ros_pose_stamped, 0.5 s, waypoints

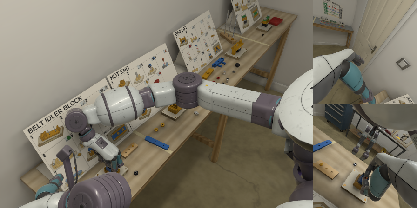R 756 -30 64, 0 0 -100, -99 13 0, 1, tips 24 41 134, 27 71 136, 9 54 93. L 697 343 425, 66 -44 -61, -42 -89 19, 119, tips 21 14 152, 30 -130 154, 6 -130 154. Base. Camera 294 543 1017, 31 -69 -65, -91 -41 0
right_pose: {position: {x: 0.7562, y: -0.0297, z: 0.0643}, orientation: {x: -0.659, y: 0.752, z: 0.000, w: 0.000}}
right_gripper: {position: 0.0010}
right_thumb: {thumb_x: 0.0238, thumb_y: 0.0411, thumb_z: 0.1337}
right_index: {index_x: 0.0270, index_y: 0.0708, index_z: 0.1356}
right_middle: {middle_x: 0.0085, middle_y: 0.0543, middle_z: 0.0927}
left_pose: {position: {x: 0.6975, y: 0.3432, z: 0.4246}, orientation: {x: 0.885, y: -0.154, z: 0.402, w: 0.178}}
left_gripper: {position: 0.1190}
left_thumb: {thumb_x: 0.0214, thumb_y: 0.0135, thumb_z: 0.1519}
left_index: {index_x: 0.0299, index_y: -0.1296, index_z: 0.1536}
left_middle: {middle_x: 0.0058, middle_y: -0.1301, middle_z: 0.1545}
base: {forward: 0.0000, left: 0.0000, turn_left: 0.000}

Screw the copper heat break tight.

right_pose: {position: {x: 0.7578, y: -0.0292, z: 0.0632}, orientation: {x: -0.393, y: 0.920, z: -0.002, w: 0.000}}
right_gripper: {position: 0.0006}
right_thumb: {thumb_x: 0.0250, thumb_y: 0.0496, thumb_z: 0.1299}
right_index: {index_x: 0.0284, index_y: 0.0639, index_z: 0.1316}
right_middle: {middle_x: 0.0086, middle_y: 0.0539, middle_z: 0.0860}
left_pose: {position: {x: 0.6974, y: 0.3432, z: 0.4244}, orientation: {x: 0.885, y: -0.154, z: 0.402, w: 0.176}}
base: {forward: 0.0001, left: 0.0002, turn_left: 0.000}
